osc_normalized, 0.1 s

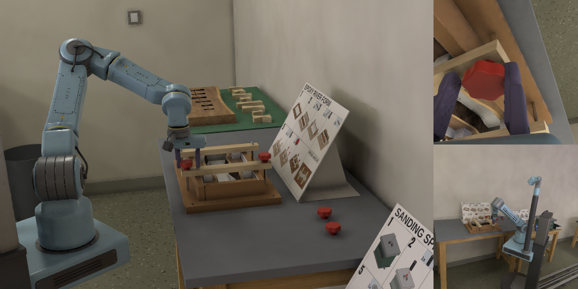R 442 -20 110, 0 0 -100, -69 73 0, 46. Base. Camera -559 -1313 693, 63 71 -31, 74 -67 -5

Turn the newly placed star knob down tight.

[0.000, 0.000, 0.000, 0.000, 0.000, 0.000, -0.27, 0.000, 0.000, 0.000]
